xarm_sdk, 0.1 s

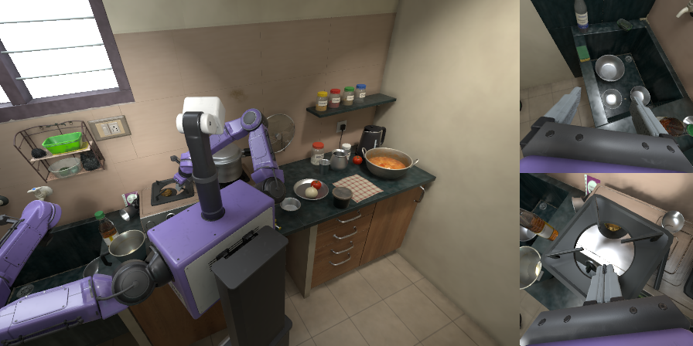R 570 -119 255, 51 18 -84, 33 -94 0, 5. L 526 453 328, 46 45 -76, 70 -72 0, 88. Base. Camera -440 257 974, 62 -56 -55, -69 -72 -5
right.set_servo_cartesian([570.5, -118.7, 254.6, -179.9, -32.4, 19.3])
right.set_gripper_position(42)
left.set_servo_cartesian([526.0, 452.9, 327.7, -179.9, -40.1, 44.3])
left.set_gripper_position(797)
base.move(0.0, 0.0, 0.0)

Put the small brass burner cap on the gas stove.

right.set_servo_cartesian([626.4, -128.6, 233.8, -180.2, -33.4, 22.0])
right.set_gripper_position(0)
left.set_servo_cartesian([525.7, 452.9, 327.9, -179.9, -40.1, 44.3])
